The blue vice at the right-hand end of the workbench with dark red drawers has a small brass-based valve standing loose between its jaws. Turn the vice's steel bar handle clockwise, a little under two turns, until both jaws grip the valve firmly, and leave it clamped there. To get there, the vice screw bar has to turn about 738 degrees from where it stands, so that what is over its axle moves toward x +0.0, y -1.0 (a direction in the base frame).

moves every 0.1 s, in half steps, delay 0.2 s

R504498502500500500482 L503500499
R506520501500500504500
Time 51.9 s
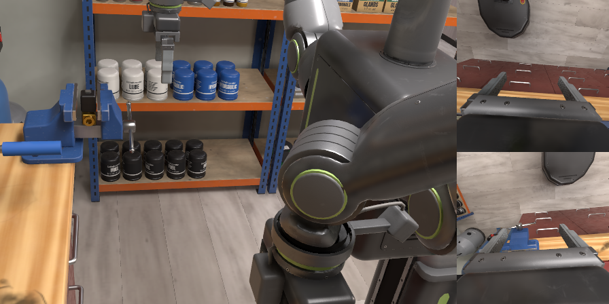C531 R475608504500600500521500402110e531526544 L524608333500600500521500402110e581512315

R509552500500502509463
R512578497498502513500
R515592492496502518460
R514596489492500521460
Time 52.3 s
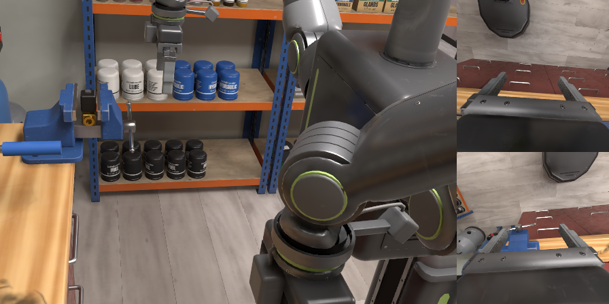C531 R476616504496600500520501402107e530531547 L524609332500600500521500402110e581511315

R513594491488500521460
R511588492486498520466e506596543
R505584494484494524462e519588534 L504498500
R499580493482490529500e534588531
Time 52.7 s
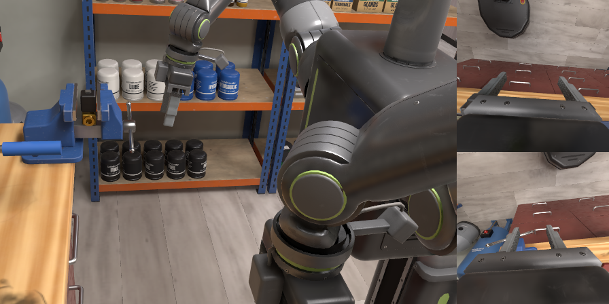C531 R479638501481598493520497402049e528552559 L524609333500600500521500402110e581511315

R492576494476488533473e558604532
R490568498474486536500
R488558501472486540500
R489546504474488545500
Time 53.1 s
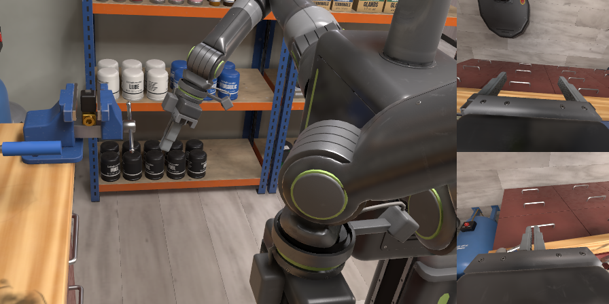C531 R477656500461589475529487405000e536572566 L524608332500600500521500402110e582512315

R493536506476492546500
R497524512478498547500
R498512514480502548500
R498502519483506550500
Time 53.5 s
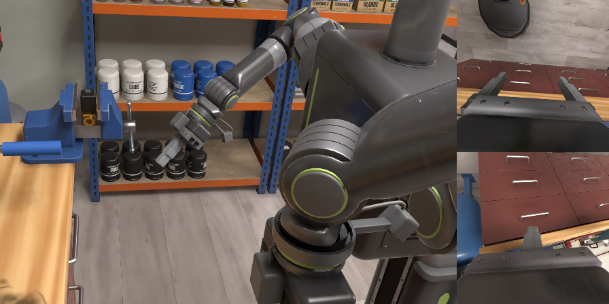C531 R475666502437565456542481411000e559597567 L524608333500600500521500402110e581512315

R495496524486512553500
R494492526489516552500
R491486529489518550500
R486480529492520549500
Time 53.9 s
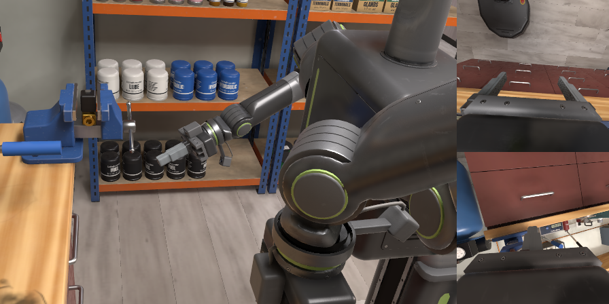C531 R474667506416530456543488410000e579615558 L524608333500600500521500402110e581511315

R484478528494524550500
R485480526494526546500
R487484523495524538500
R490488515498516523500
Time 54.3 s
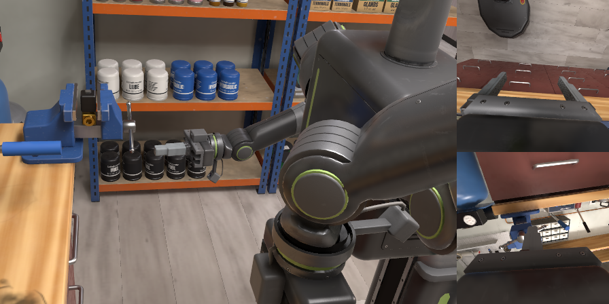C531 R471663513405494470530498405000e587631545 L524608332500600500521500402110e581511315

hold
R502498501499502502500
hold
hold
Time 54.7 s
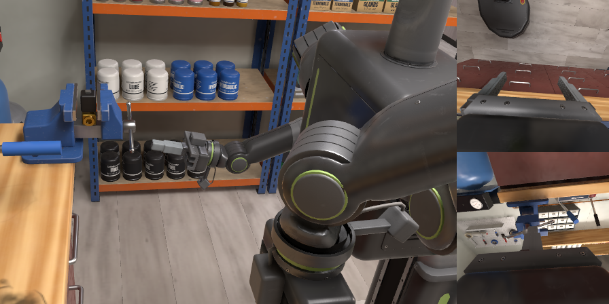C531 R469661516404480479521500402000e586640538 L524608332500600500521500402110e581511315

hold
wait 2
R503496499
hold
hold
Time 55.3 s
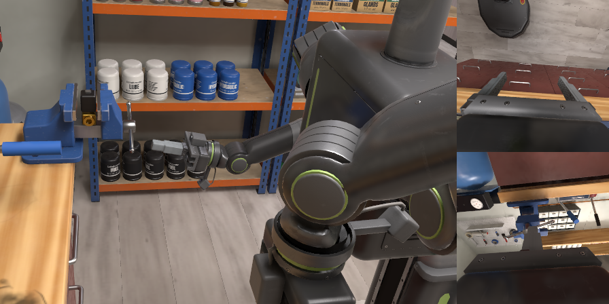C531 R469661516404479480521500402000e586640538 L524608332500600500521500402110e581511315

R496502498
R476512484
R457520469
R445510463
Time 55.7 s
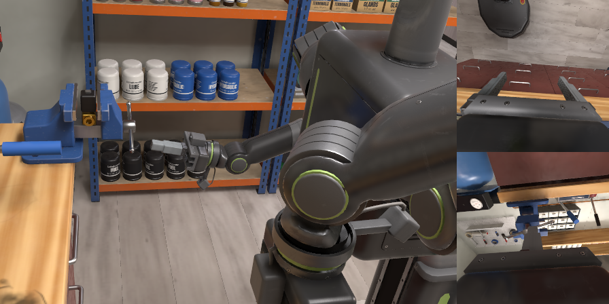C531 R468661515404479479521500402000e586640537 L524608332500600500521500402110e581511315

R445490461
R468470460
R492452461
R501436470
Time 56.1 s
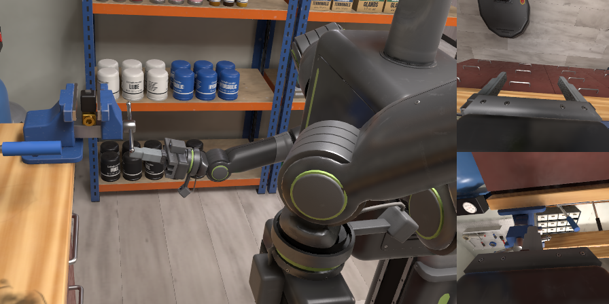C531 R456662507404479480521500402000e578650531 L524608332500600499521499402110e581511315

R502420481
R501410503501498503500
R497408525
R491420551
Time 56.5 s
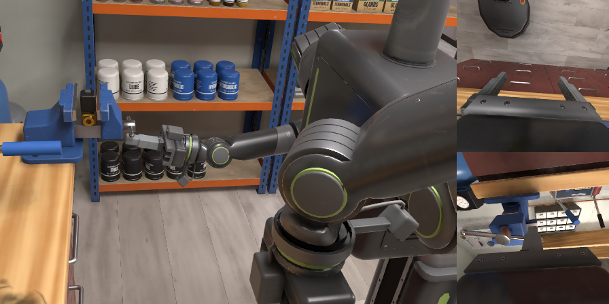C531 R456649502404481480521499402000e578648533 L524608333500600499521499402110e581512315

R487444574
R483478587
R481508591
R483538583
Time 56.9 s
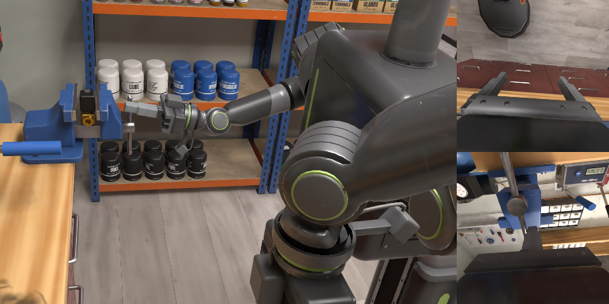C531 R453635515404480478522500402000e571628553 L524608332500600500521500402110e582512315

R485566568
R490586544
R496598518
R503596484
